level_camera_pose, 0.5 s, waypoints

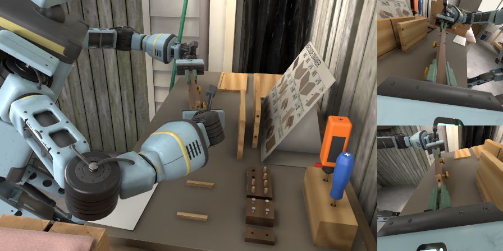R 31 414 881, -7 25 97, 100 0 7, 6. L 11 414 1164, 7 25 -96, -100 -1 -7, 15. Base. Camera 551, 0 46 89, 100 0 0
R508604470493525597600500507006 L503603541507525404400499493015 B500500500

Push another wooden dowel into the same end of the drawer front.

R507604474493525597600500507000 L503603541507526404400500492000
